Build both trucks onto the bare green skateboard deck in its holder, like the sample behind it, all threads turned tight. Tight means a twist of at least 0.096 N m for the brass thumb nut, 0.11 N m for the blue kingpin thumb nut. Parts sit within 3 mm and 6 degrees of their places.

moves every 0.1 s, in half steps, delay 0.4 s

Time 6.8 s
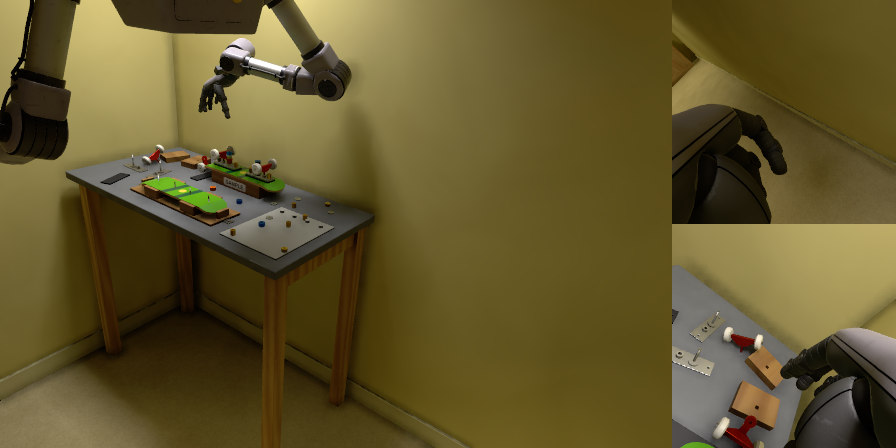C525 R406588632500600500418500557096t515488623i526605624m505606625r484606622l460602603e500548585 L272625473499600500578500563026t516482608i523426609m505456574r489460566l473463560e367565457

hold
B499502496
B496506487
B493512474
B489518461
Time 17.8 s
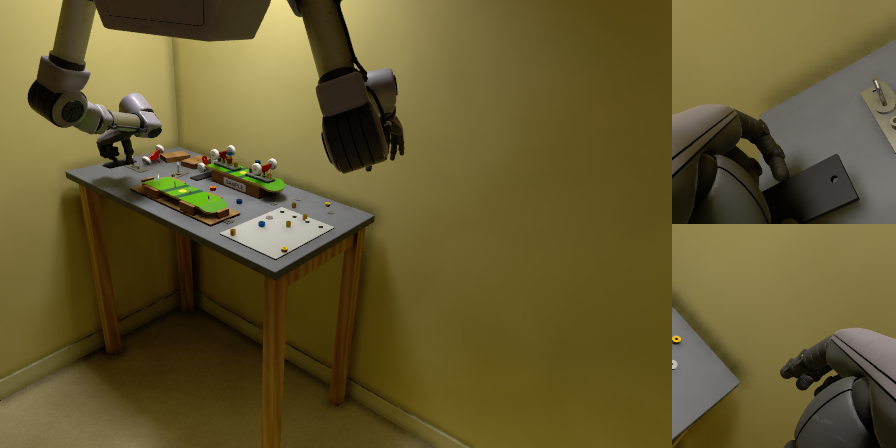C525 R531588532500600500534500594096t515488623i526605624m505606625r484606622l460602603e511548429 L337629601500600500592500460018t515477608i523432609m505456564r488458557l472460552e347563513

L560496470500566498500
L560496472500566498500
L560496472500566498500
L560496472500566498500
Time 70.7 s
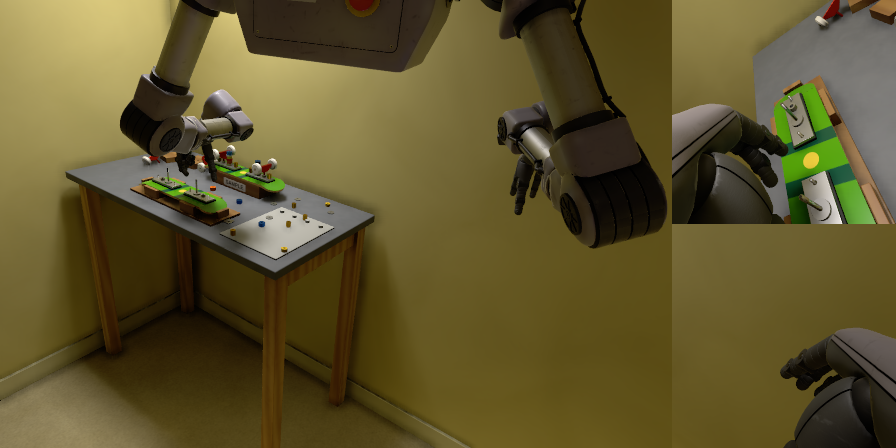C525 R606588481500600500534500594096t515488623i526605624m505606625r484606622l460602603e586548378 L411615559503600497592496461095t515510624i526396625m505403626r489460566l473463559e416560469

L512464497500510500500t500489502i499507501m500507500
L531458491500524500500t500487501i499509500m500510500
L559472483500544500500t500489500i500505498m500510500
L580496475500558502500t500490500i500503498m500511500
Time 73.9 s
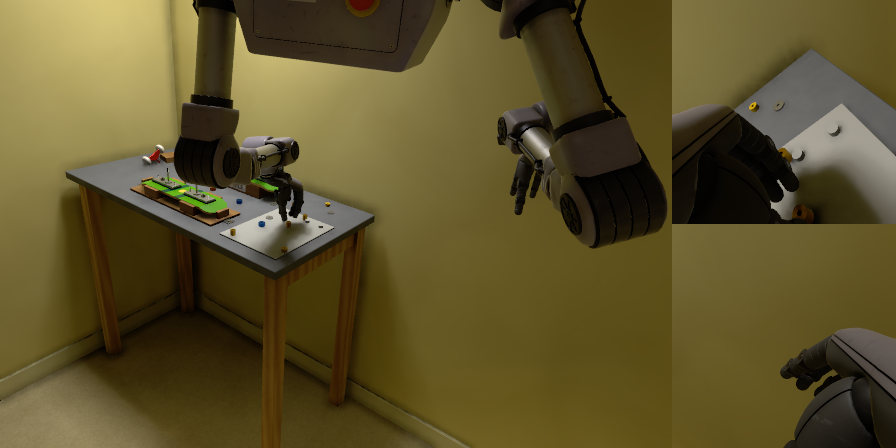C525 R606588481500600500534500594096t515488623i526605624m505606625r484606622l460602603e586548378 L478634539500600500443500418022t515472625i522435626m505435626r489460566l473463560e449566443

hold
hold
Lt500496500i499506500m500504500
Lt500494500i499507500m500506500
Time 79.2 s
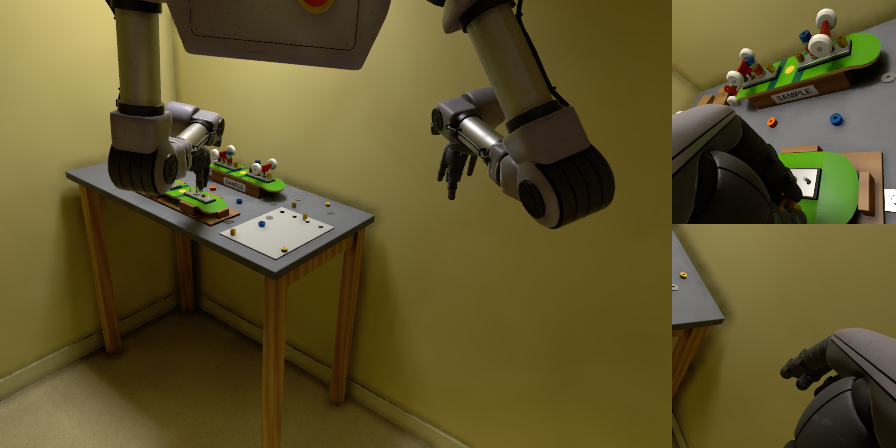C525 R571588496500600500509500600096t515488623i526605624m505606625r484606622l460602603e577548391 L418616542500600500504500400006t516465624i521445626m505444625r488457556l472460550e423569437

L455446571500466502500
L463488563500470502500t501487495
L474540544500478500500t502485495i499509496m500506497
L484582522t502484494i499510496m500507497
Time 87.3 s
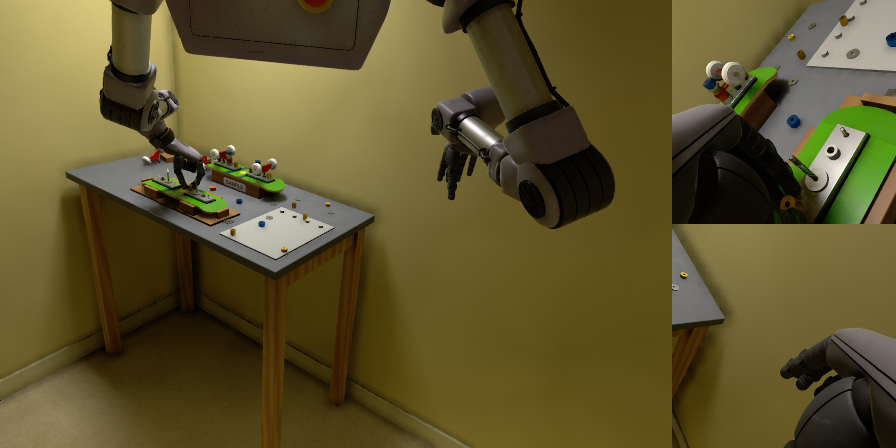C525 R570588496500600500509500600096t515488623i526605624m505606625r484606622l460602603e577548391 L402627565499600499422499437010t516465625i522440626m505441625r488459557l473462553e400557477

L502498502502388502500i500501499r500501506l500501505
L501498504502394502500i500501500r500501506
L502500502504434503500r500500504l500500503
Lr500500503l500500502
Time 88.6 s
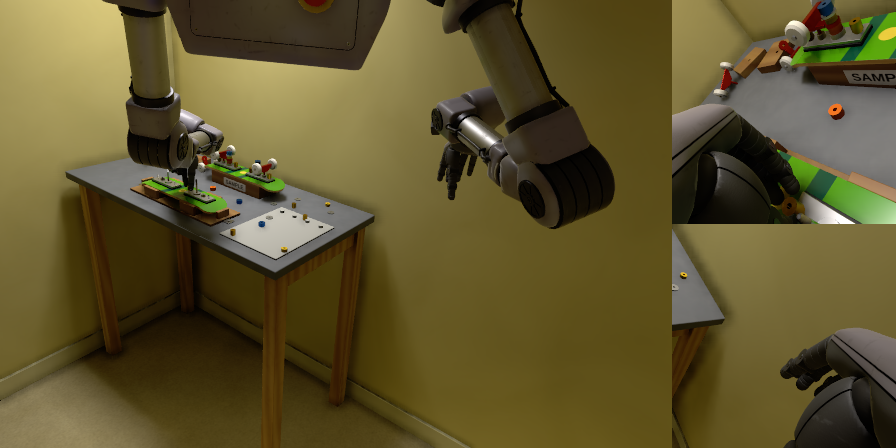C525 R570588496500600500509500600096t515488623i526605624m505606625r484606622l460602603e577548391 L402627565500600501540501408016t515469624i522438626m505438625r489460566l473463560e420566463

L498502498498586500500t501496499i500505499m500501500
L497500495500610500500t501490497i499507499m500502498r500500499l500500499
L498500498500614500500t501485495i499510497m500504497r500500497l500500497
L498500498500614498500t501483494i499512495m500506496
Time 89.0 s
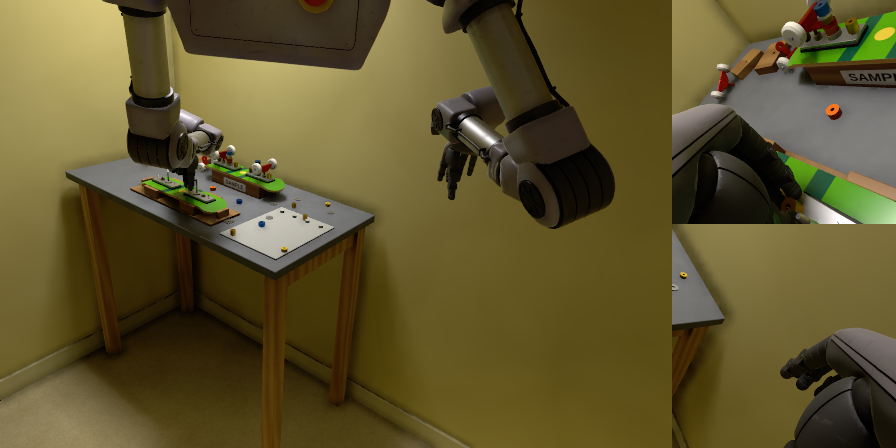C525 R571588496500600500509500600096t515488623i526605624m505606625r484606622l460602603e577548391 L403627566500600499529500404008t515466625i521443625m505444626r489460566l473463560e419566463

L498500500500618498500r500500497l500500497
L498498500500612498500i499511496r500500497
L498498502500606498500m500505498r500500497l500500498
L498500502498594500500r500500497l500500498
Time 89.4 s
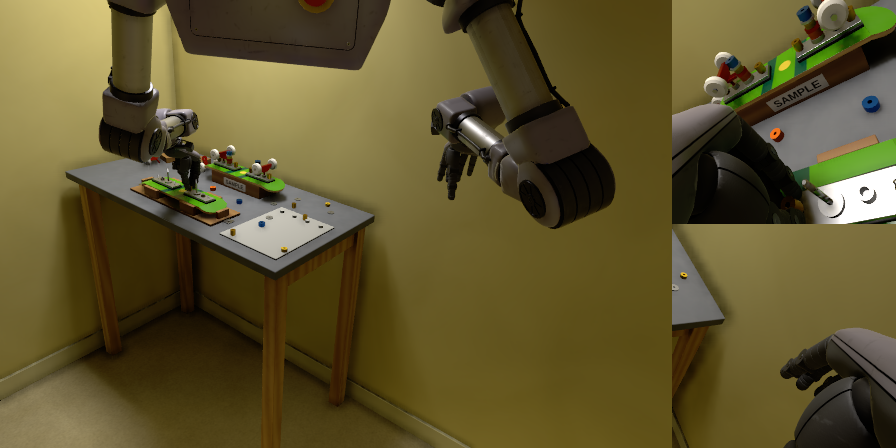C525 R570588496500600500509500600096t515488623i526605624m505606625r484606622l460602603e577548391 L402627565499600499463499407005t515464624i521444626m505445625r489460564l473463557e407564464

L498498500498566500500
L500498500498528500500r500499497l500499498
hold
hold
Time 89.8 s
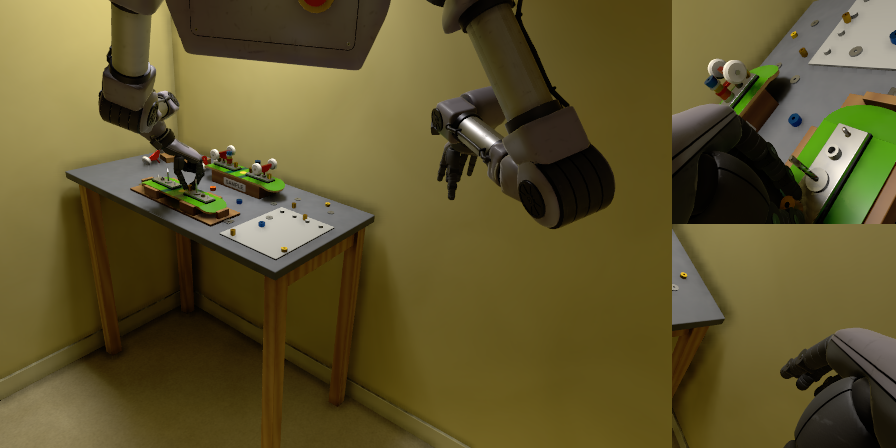C525 R570588496500600500509500600096t515488623i526605624m505606625r484606622l460602603e577548391 L402627565499600501406500466005t515464624i521443626m505445625r489460560l473463554e401550489

Lt501487496i499510497r500499499l500499499
L500500500500492500500t501494499i500504499m500502499
L498500500500462500500t500501500i500499500m500499500r500500501l500500501
L498500498500430500500r500501501l500501501
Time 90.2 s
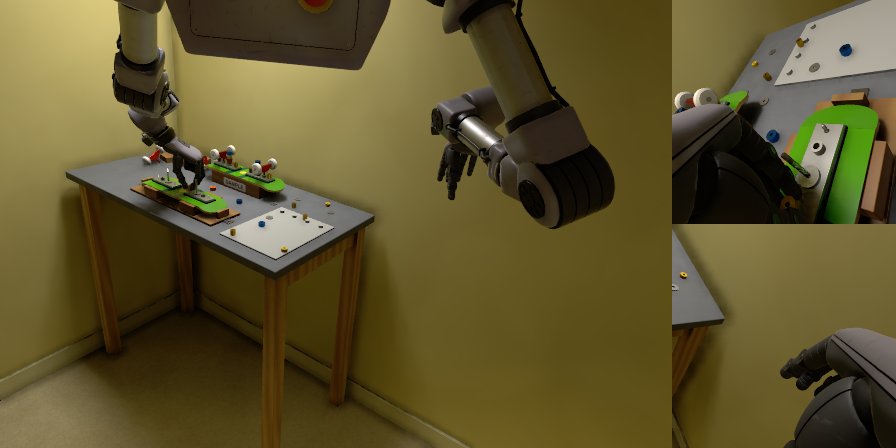C525 R570588496500600500509500600096t515488623i526605624m505606625r484606622l460602603e577548391 L402627565500600500402500478005t515464624i521443626m505445625r488459557l473462553e402546494

L500500498500410500500m500499500
L502500498500392500500t500501500i500500499
L502500500502384500500t500502500i500498500m500499500
L502500500502382500500t500504500i500496500m500497500
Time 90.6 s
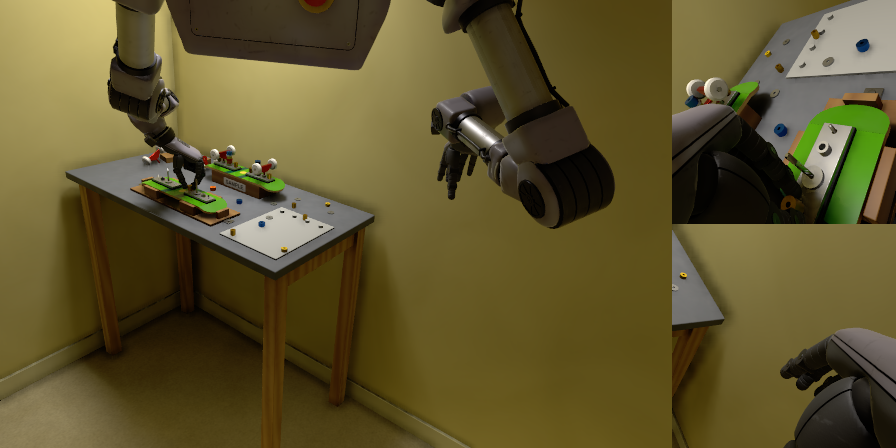C525 R570588496500600500509500600096t515488623i526605624m505606625r484606622l460602603e577548391 L402627565500600500410499456008t515465624i521442626m505443625r488459557l473462553e401553485

L500498502502382500500i500496500m500497499
L502498502502386502500t500501500i500498500
L504500503502388502500i500498500r500500503l500500502
L504500503502422502500i500500499r500501505l500501504
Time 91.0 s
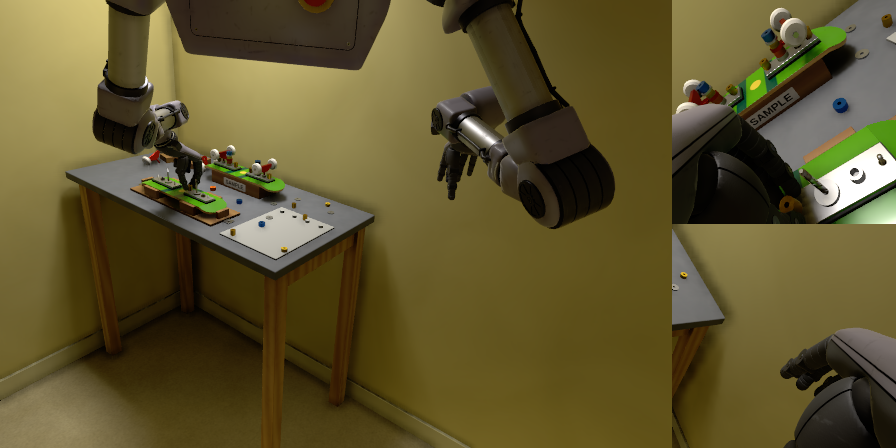C525 R570588496500600500509500600096t515488623i526605624m505606625r484606622l460602603e577548391 L402627565500600499458499409011t514467624i522440626m505441626r488459557l473462553e403561469

L502498502502462502500r500501506l500501505
Lm500500501r500500505l500500504
hold
Lr500500502
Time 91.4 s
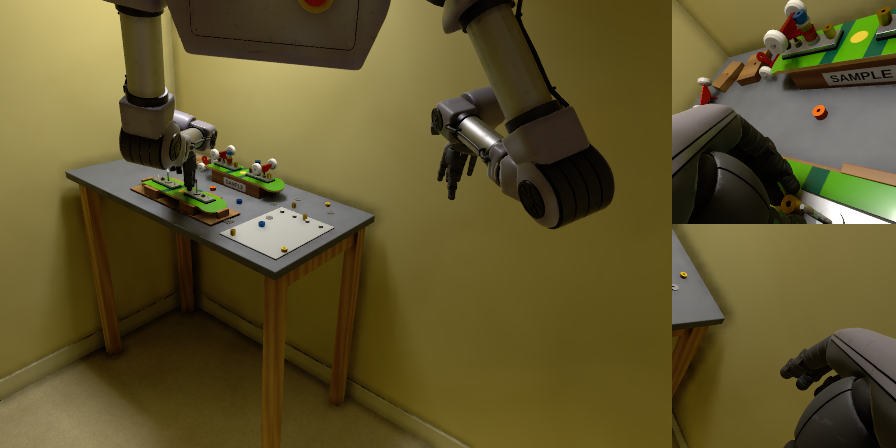C525 R571588496500600500509500600096t515488623i526605624m505606625r484606622l460602603e577548391 L403627565501600499534499406016t514469624i522437626m505438625r489460559l473462554e417566462

Lr500500501l500500501
Lt501497500i500502500m500503500
Lt501495500i500504500m500506500
L500502500500502500500t500495500i500504500
Lt500497500i500505500m500506499
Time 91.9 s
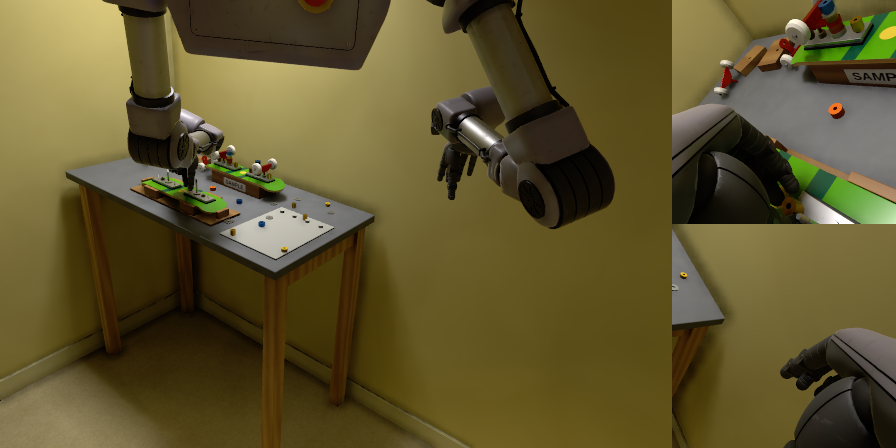C525 R570588496500600500509500600096t515488623i526605624m505606625r484606622l460602603e577548391 L403627565500600500541500409016t514469624i522437625m505438626r489460566l473462559e421566463

L500502500500518500500t500501500i500505500m500501499
L500502498500558500500i500503500m500500499
L498502498500594500500t501492498i500501499m500504498
L496500497500612500500t501485496i500504498m500507498r500500497l500500498
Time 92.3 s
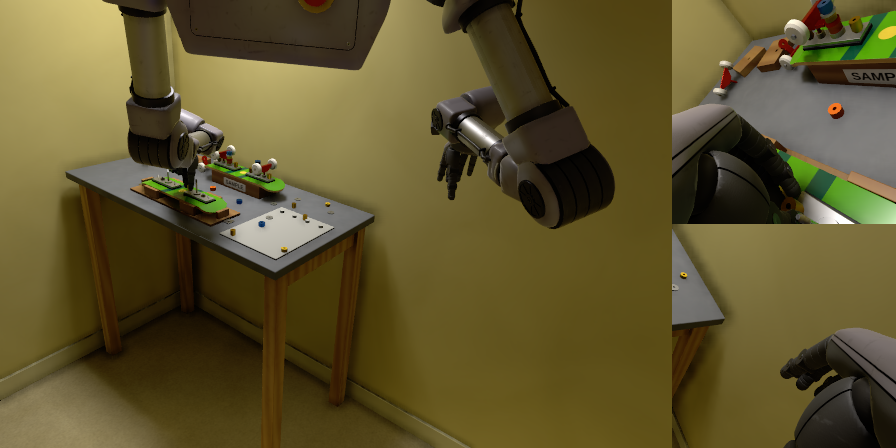C525 R570588496500600500509500600096t515488623i526605624m505606625r484606622l460602603e577548391 L403627565500600500540500408008t515466625i521442625m505443626r489460566l473462560e420566463

L498500500500616500500t501482494i499507497m500509497
L498498500500616498500i499508497r500500497l500500497
L498498500500616498500r500500497
L498498500500612498500l500500498
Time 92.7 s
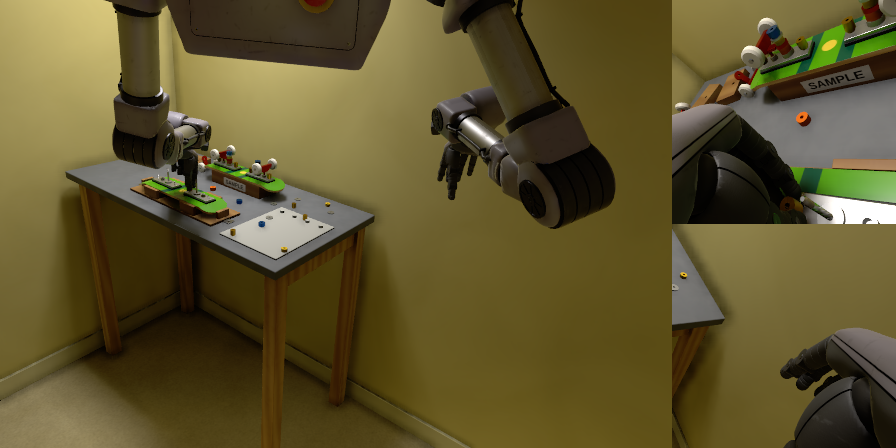C525 R570588496500600500509500600096t515488623i526605624m505606625r484606622l460602603e577548391 L402627565499600499486499401006t516464624i521442625m505444625r489460565l473462559e410565463

L498498502498602498500i499508497r500500497l500500498
L498498502498586498500
L500498500498556498500t499485495r500499497l500499498
hold
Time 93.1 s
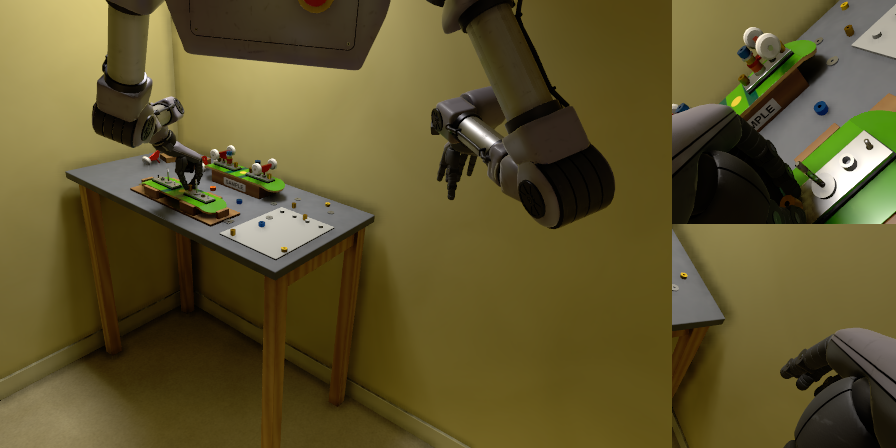C525 R570588496500600500509500600096t515488623i526605624m505606625r484606622l460602603e577548391 L402627565499600500425499434005t516463624i521442625m505445625r489460561l473462556e401559473

Lt499488496i499507497m500506497r500499498l500499498
Lt499490497i500506498m500505498r500499498l500499498
Lr500499499
Lr500498499l500499499
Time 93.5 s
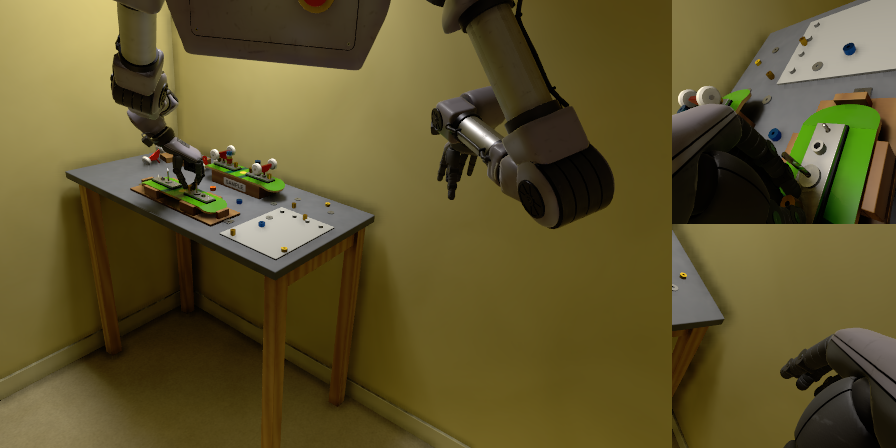C525 R570588496500600500509500600096t515488623i526605624m505606625r484606622l460602603e577548391 L402627565500600500402501478005t516463624i521442625m505445626r488459558l473462554e402546494

L500498500t499489496l500499499
hold
hold
L500498502
Lt500495499i500503499m500502499
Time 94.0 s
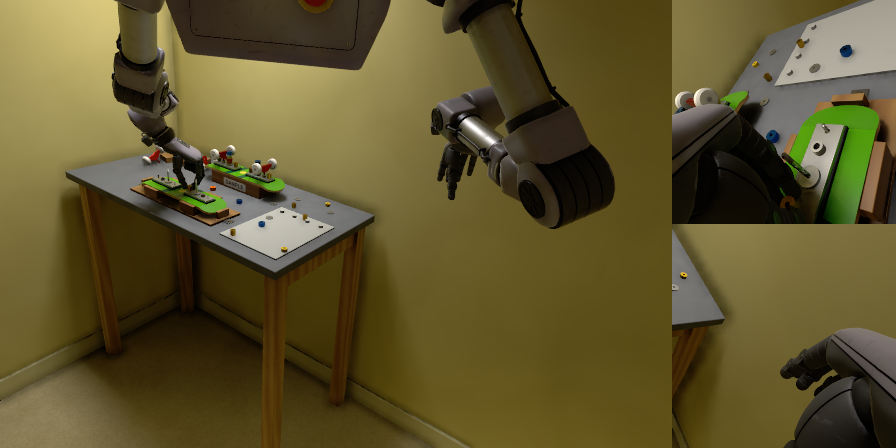C525 R570588496500600500509500600096t515488623i526605624m505606625r484606622l460602603e577548391 L402627565500600500402500478005t515464625i521442625m505445626r488457556l472460551e402546494

L500498502500492500500t500501500i500499500m500499500
L500500500500462502500
L500500498500428502500
L503500496502404500500t500501500i500499500m500499500
L502500498502390500500m500499500
L502500500502386498500t500504500i500496500m500497499
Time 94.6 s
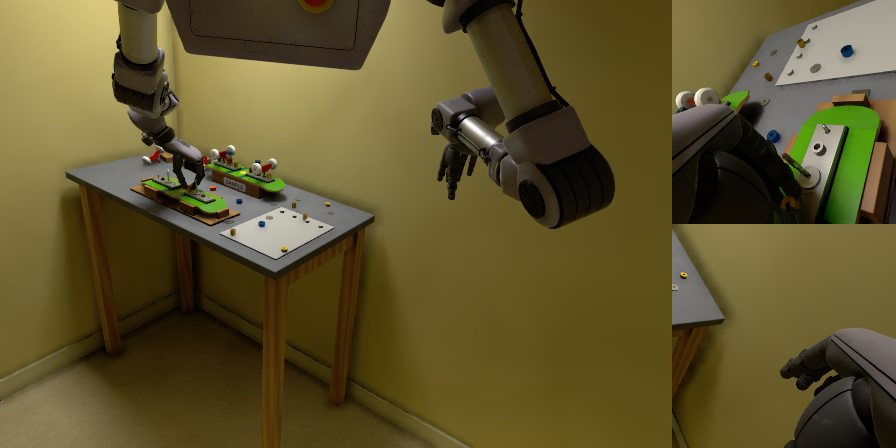C525 R570588496500600500509500600096t515488623i526605624m505606625r484606622l460602603e577548391 L402627565500600500403500474008t515465625i521441625m505443626r488457555l472460551e401549490

L504500501502382498500t500503500i500497500m500497499
L502498500502384500500i500499500
L504498503502384502500m500498500r500502503l500501503
L501500504502390502500r500503506l501502505
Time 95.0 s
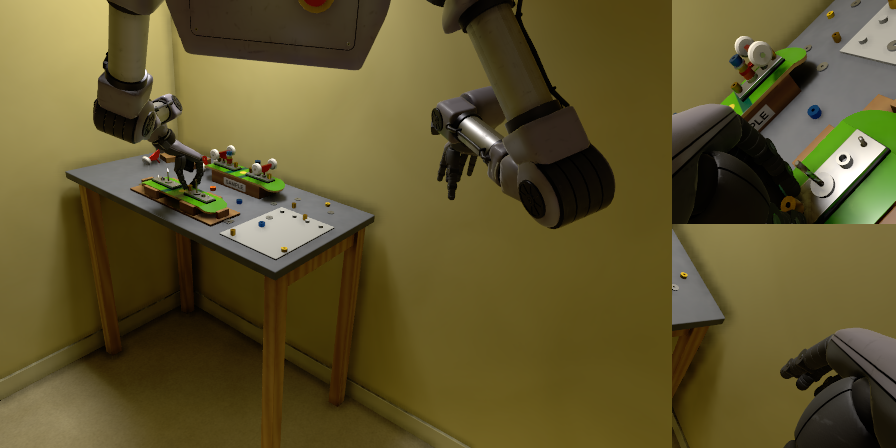C525 R570588496500600500509500600096t515488623i526605624m505606625r484606622l460602603e577548391 L402627565499600499434499425011t515466625i522440625m505441626r488457555l472460551e401559473

L501500504502424502500r500503507l501502506
L502500502502468502500r500501506
Lr500500504l500500503
Lr500500503l500500502
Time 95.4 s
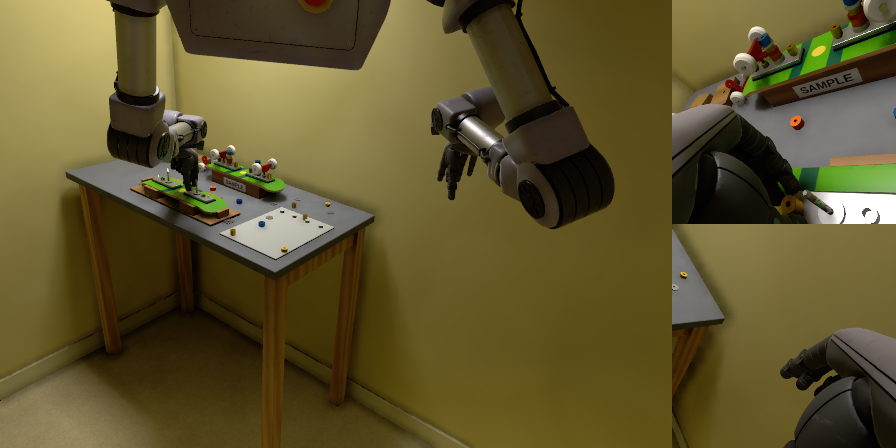C525 R570588496500600500509500600096t515488623i526605624m505606625r484606622l460602603e577548391 L403627565501600499519499402016t515469625i522438625m505438626r488458557l472461553e418566462

Lt500499500
L500500500
Lt500496500i500503500m500504500
Lt500494500i500505500m500506500
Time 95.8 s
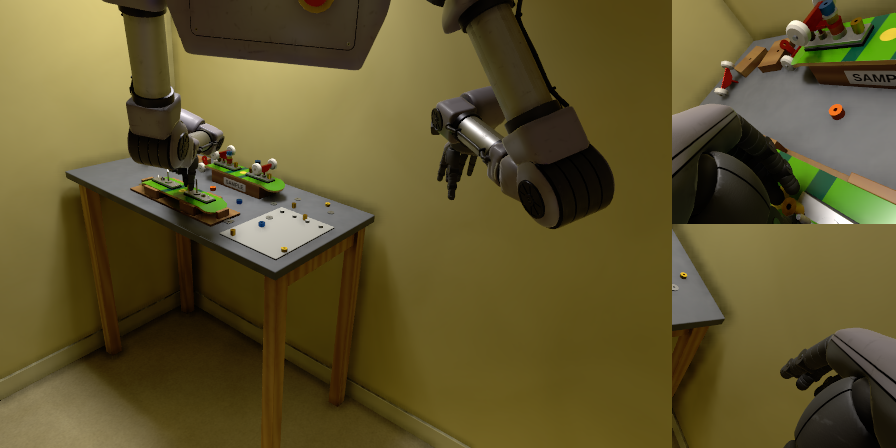C525 R570588496500600500509500600096t515488623i526605624m505606625r484606622l460602603e577548391 L403627565500600500541500409016t515469625i522438625m505437626r489460564l473462558e421566463

L500502500500502500500i499505500m500506500
Lt500499500i499506500m500506500
L498502498498522500500t500496499i500502500m500502499
L498502498498562500500t501489496i500503498m500504497r500500498l500500499
L499502496500596500500t502483494i500506497m500506496r500500497l500500497
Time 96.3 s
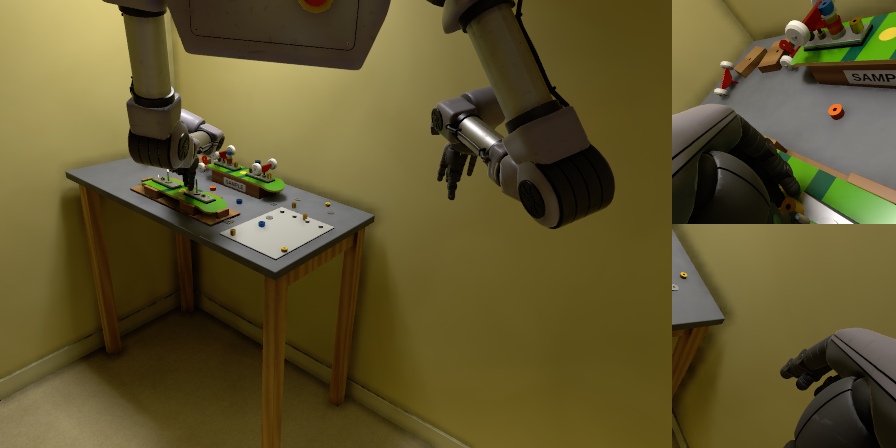C525 R570588496500600500509500600096t515488623i526605624m505606625r484606622l460602603e577548391 L403627565500600500541500409010t515466625i522441626m505441626r489460566l473462559e421566463

L498500498500612500500t501483494i499508497m500507497r500500497
L498500500500616500500t501485495m500507497r500500497l500500498
L498500500500618498500i499509497r500500497l500500498
L498500500500620498500r500500497l500500498
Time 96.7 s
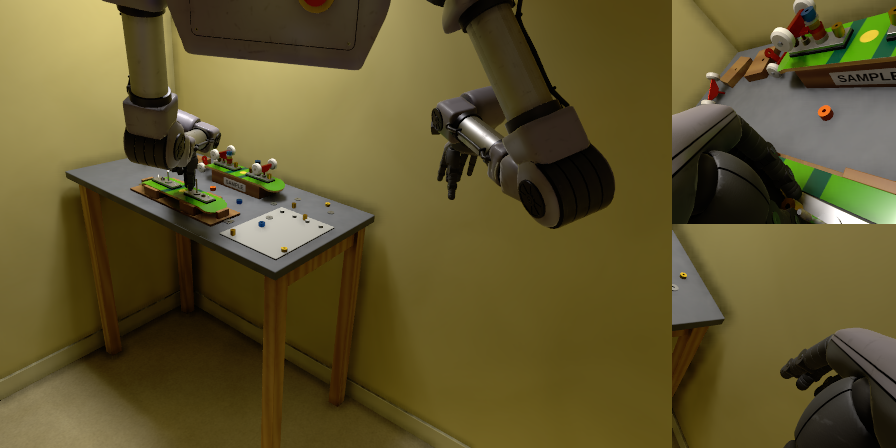C525 R571588496500600500509500600096t515488623i526605624m505606625r484606622l460602603e577548391 L403627565500600499523499403006t515464625i521443626m505443625r489460565l473462559e417566462

L498500500500614498500
L498500500498604498500t500485495r500499497l500499498
L500500500498582498500
L500498500498546500500
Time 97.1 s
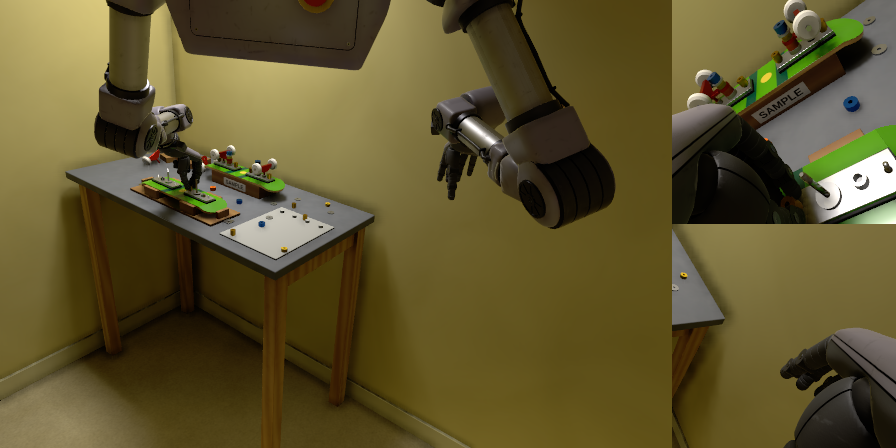C525 R570588496500600500509500600096t515488623i526605624m505606625r484606622l460602603e577548391 L402627565499600500447499415005t516463624i521443625m505443625r489460561l473462556e403561468

L500500498500516500500r500499498l500499498
hold
hold
Lt500491497i500505498m500504498
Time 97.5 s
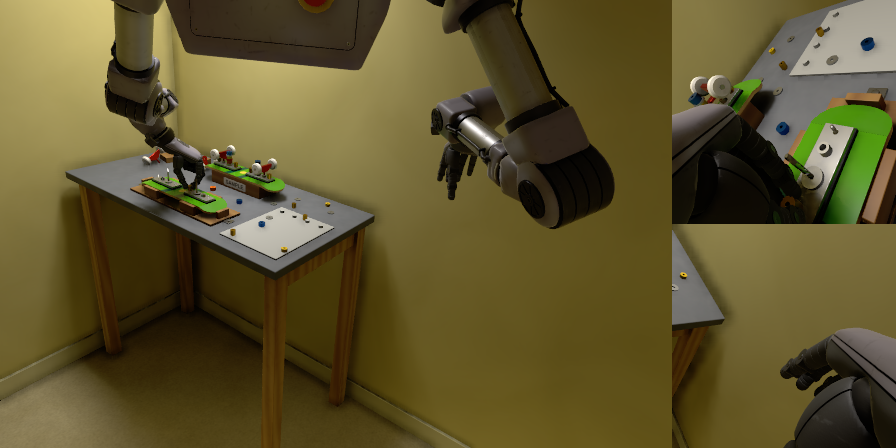C525 R570588496500600500509500600096t515488623i526605624m505606625r484606622l460602603e577548391 L402627565500600501404500471005t516463624i521443625m505444625r488459558l473461553e401549490

L502500500498494500500t500498500i500501500m500501500r500500501l500500501
L502500500498460500500t500501500i500499500m500499500
L502500500500426500500
L503502496502402500500t500500499i500499500m500499500
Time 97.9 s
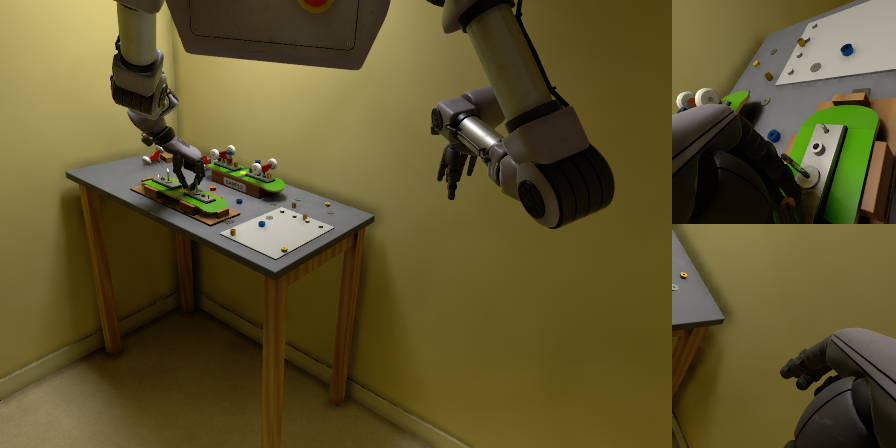C525 R570588496500600500509500600096t515488623i526605624m505606625r484606622l460602603e577548391 L402627565500600501403500477005t515463624i521443625m505443625r488458556l472460551e402547493

L502500500502388500500i500499500m500499500
L502500500502382500500t500503500i500496500m500496500
L502498502502384500500m500497499
L504498503502384500500
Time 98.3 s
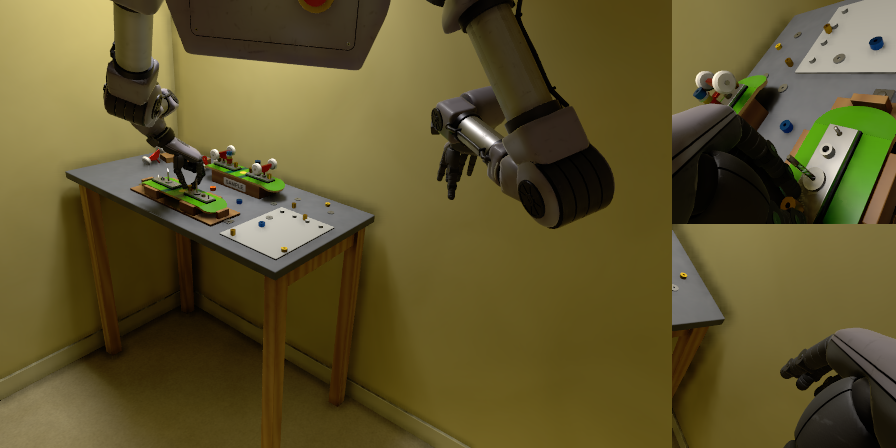C525 R570588496500600500509500600096t515488623i526605624m505606625r484606622l460602603e577548391 L402627565500600500411499454009t515465625i521442626m505442625r488458557l472460552e400553483

L504498503502386500500r500501504l500501503
L504498503502390502500r500501505l500502505
L502498502504428503500i500501500r500501506l500502505
L499498504504470503500r500501505l500501504
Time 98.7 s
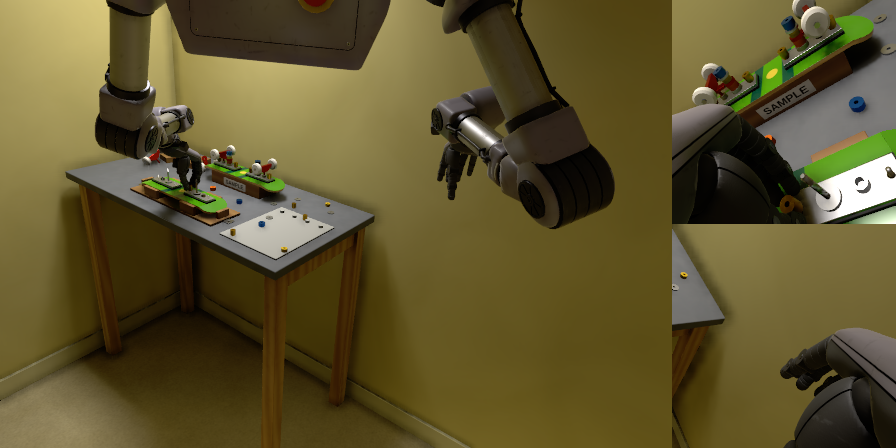C525 R570588496500600500509500600096t515488623i526605624m505606625r484606622l460602603e577548391 L402627565500600499471499404014t515467624i522438626m505438625r488458557l472460552e407563465

L496500501500494502500
Lr500500502
L502500500l500500501
Lr500500501
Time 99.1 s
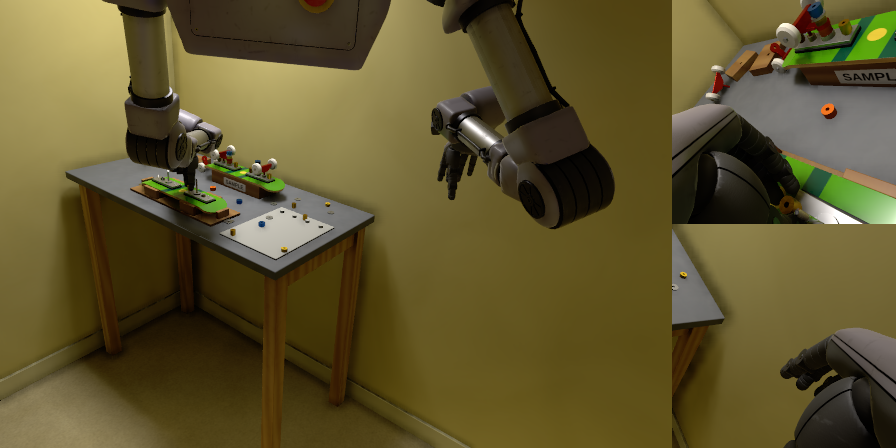C525 R571588496500600500509500600096t515488623i526605624m505606625r484606622l460602603e577548391 L403627565501600500539500408016t515468625i522437626m505438625r489459562l473462557e420566463

hold
hold
L500502498
hold
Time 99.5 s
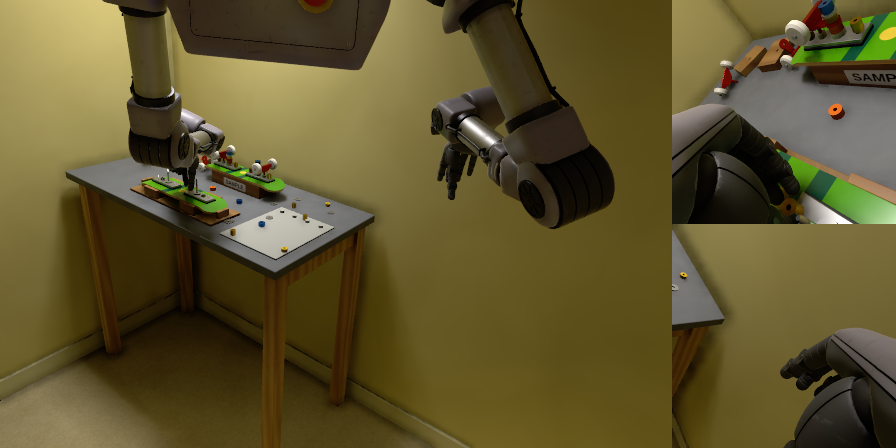C525 R570588496500600500509500600096t515488623i526605624m505606625r484606622l460602603e577548391 L403627565500600500541500409015t515468625i522438626m505438625r489460566l473463559e421566463

hold
hold
L500500502t500498500i500503500m500501501
L500500502500502500500t500494500i499506500m500504501
Li499507500m500505500
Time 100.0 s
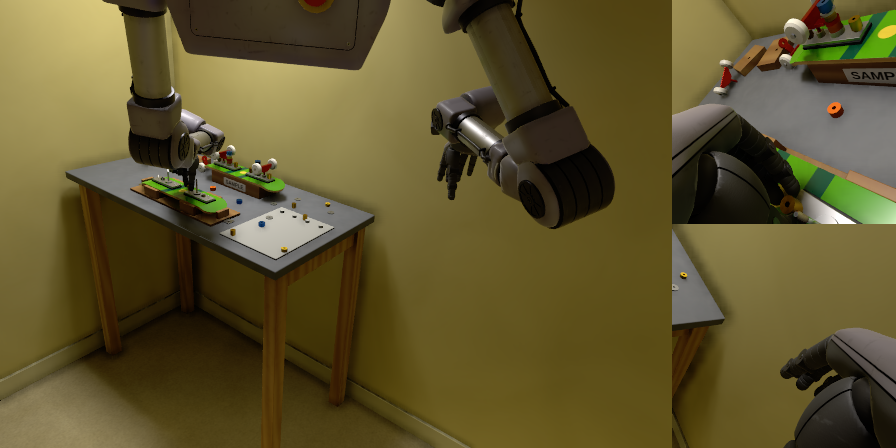C525 R570588496500600500509500600096t515488623i526605624m505606625r484606622l460602603e577548391 L403627565500600500541500409015t515468625i522438626m505438625r489460566l473463560e421566463

L500500500500508500500t500494500i499507500m500506500
L500502498500544500500t500500499i500502499m500503500
L499502496500586500500t501492497i500505497m500503498r500500499l500500499
L497502495500610500500t502487496i499507497m500505497r500500497l500500498
L498500498500616500500t502482494i499510496m500507496l500500497
L498500500500616498500r500500497
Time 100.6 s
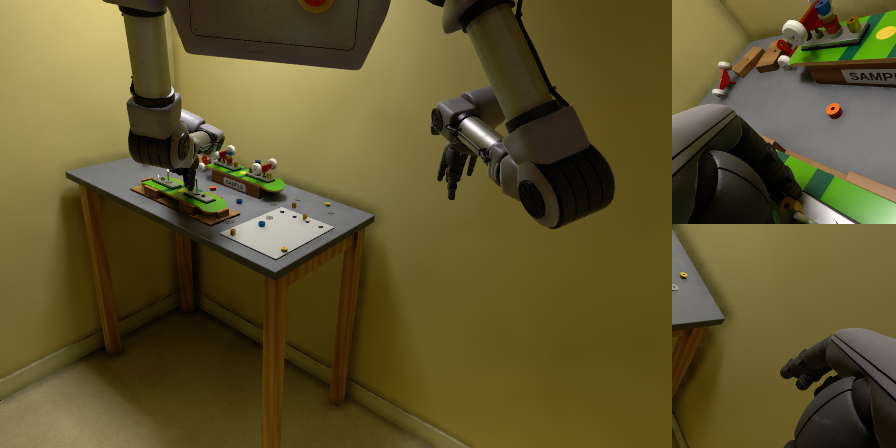C525 R570588496500600500509500600096t515488623i526605624m505606625r484606622l460602603e577548391 L403627565500600500539500408008t515465625i521443627m505442626r489460566l473463560e421566463

L498500500498616498500t501484494i499510496r500500497l500500498
L498498500498616498500r500500497l500500498
L498500500500608498500r500500497l500500498
L498500502500598498500
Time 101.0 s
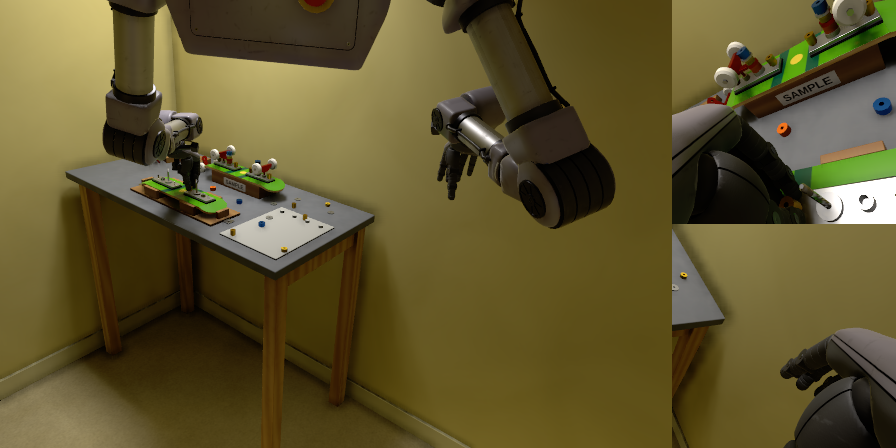C525 R570588496500600500509500600096t515488623i526605624m505606625r484606622l460602603e577548391 L403627565499600500473499404005t515463624i521443626m505443625r489460564l473463558e408564464

L500498500498562498500r500499497l500499498
L502498500498528500500
hold
Lt500489497i499508498m500504499r500499499l500499498
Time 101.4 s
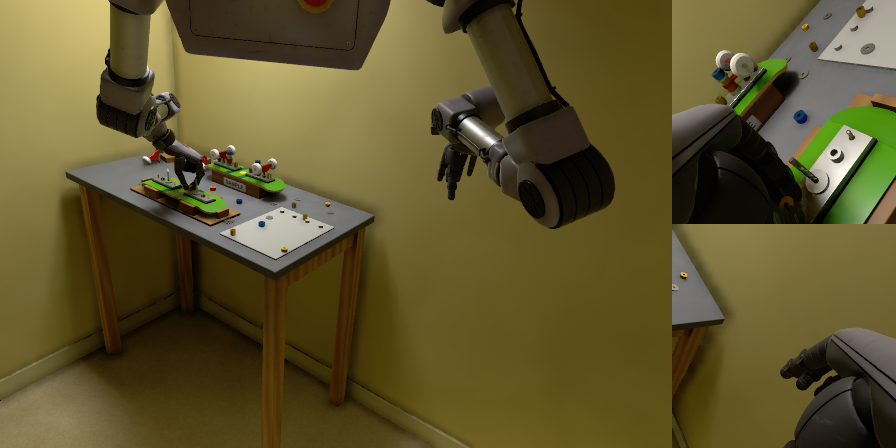C525 R570588496500600500509500600096t515488623i526605624m505606625r484606622l460602603e577548391 L402628565499600500413499451005t515463624i521444626m505443625r489460560l473463555e400554482

hold
Lm500504498r500499499
Lt501488496r500499499l500499499
L502498502
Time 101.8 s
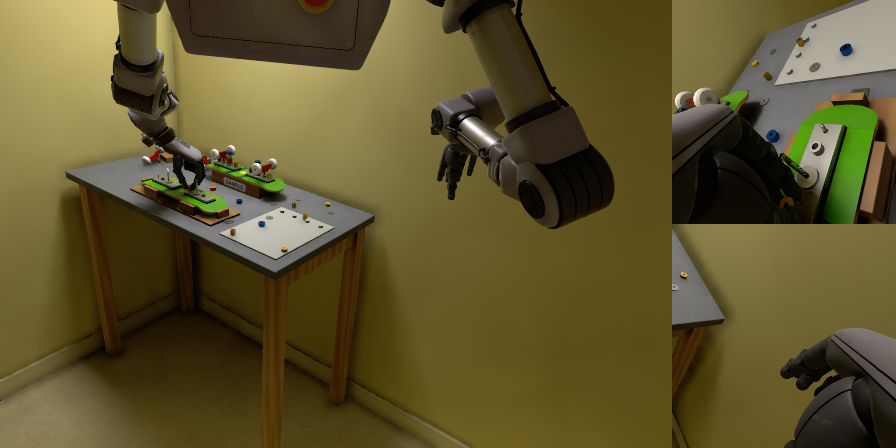C525 R570588496500600500509500600096t515488623i526605624m505606625r484606622l460602603e577548391 L402627565500600501403500478005t515463624i521444626m505443625r488459557l473462553e402547493

hold
hold
Lt501490497i500505498m500503499
L500500502500492500500t500496499i500502499m500501499
L500500502500460500500t500501500i500499500m500499500
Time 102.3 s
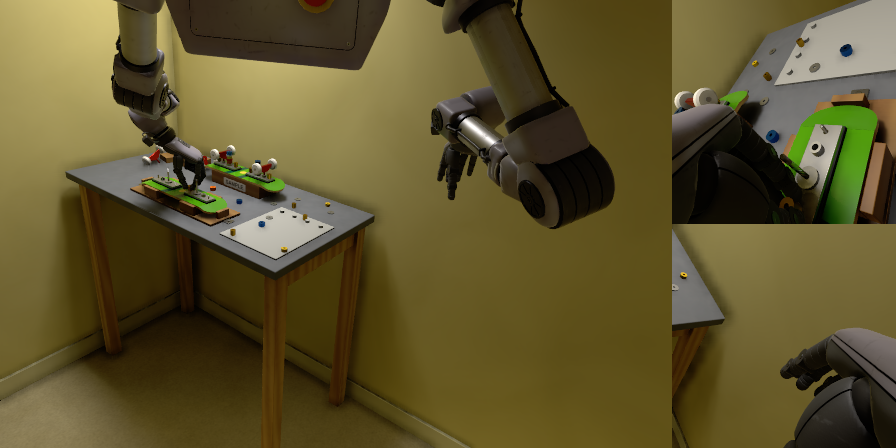C525 R570588496500600500509500600096t515488623i526605624m505606625r484606622l460602603e577548391 L402627565500600500403500478005t515464625i521444626m505443625r488457556l472460551e402547493

L502500502500426500500
L502500500502402500500m500499500
L502500500502390500500t500501500i500499500m500499500
L504500499502382500500t500502500i500498500m500497500
L504498501502384500500t500504499i501494499m500495500r500501503l500501502
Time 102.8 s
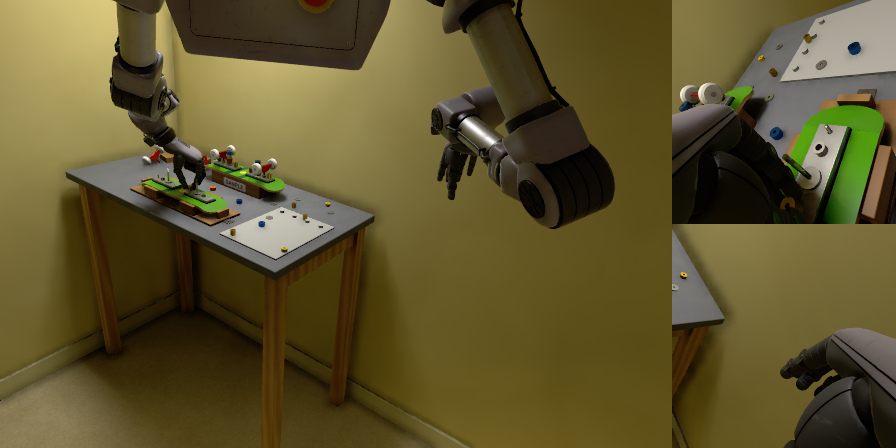C525 R570588496500600500509500600096t515488623i526605624m505606625r484606622l460602603e577548391 L402627565500600500406499467008t515465625i521443626m505443625r488457556l472460551e402550489

L502500502502384500500t501502499i500495499r500502506l500501504
L500500502502386500500i500497499m500498500r500503506l500501505
L502500502502392502500t500499500m500501500r500501506l500501505
L502500502502428502500i500501500r500500504l500501504
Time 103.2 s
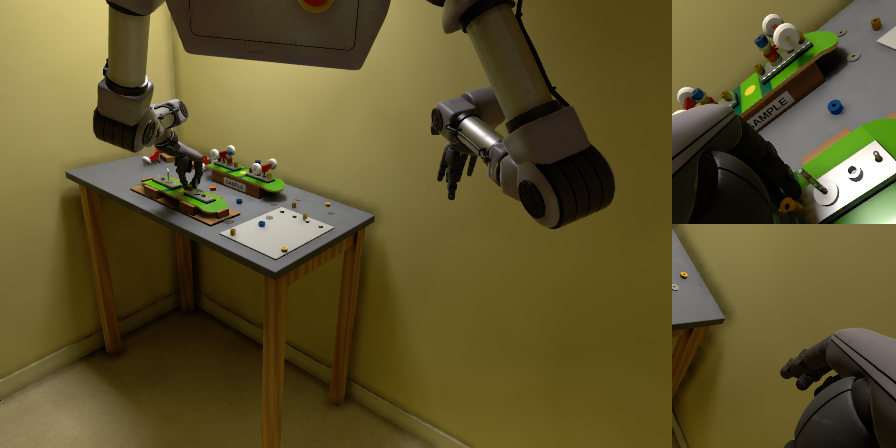C525 R570588496500600500509500600096t515488623i526605624m505606625r484606622l460602603e577548391 L403627565500600499462499408012t514468625i521441626m505440625r488457556l472460551e407563465

L500500502501470504500r500500503l500501503
hold
Lr500500501
hold
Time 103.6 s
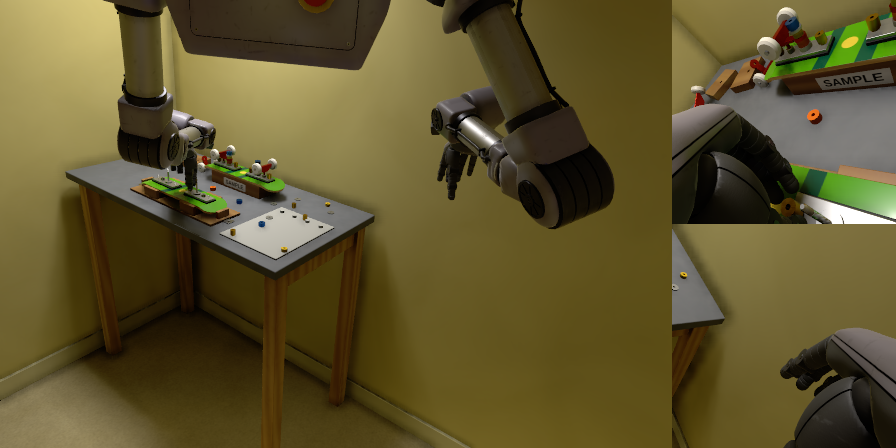C525 R571588496500600500509500600096t515488623i526605624m505606625r484606622l460602603e577548391 L403627566501600500536500407017t515469624i522437625m505437625r489460563l473462557e420566463

hold
hold
L500502500
hold
